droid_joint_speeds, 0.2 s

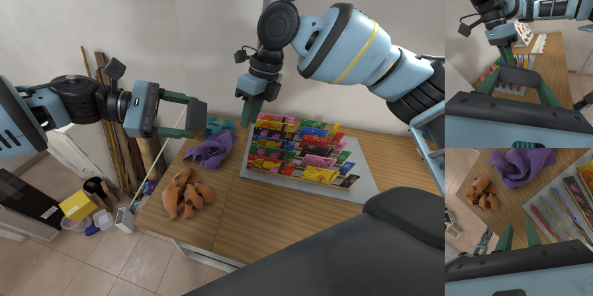R joints 120 47 -76 102 102 -99 31, 499 -216 235, -2 16 -99, 44 -89 -15, 26. L joints 129 27 -106 89 0 44 -113, 497 -65 285, -24 -93 -26, -86 33 -38, 74. Torso joints 403. Base. Camera 190 -27 508, 64 -23 -73, -34 -94 0

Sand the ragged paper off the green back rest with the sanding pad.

[-0.12, 0.15, -0.16, -0.02, -0.26, -0.01, -0.90, 0.76, 0.19, -0.03, -0.06, -0.03, -0.28, 0.04, -0.30, 0.42, -0.003, 0.000, 0.000, 0.00]
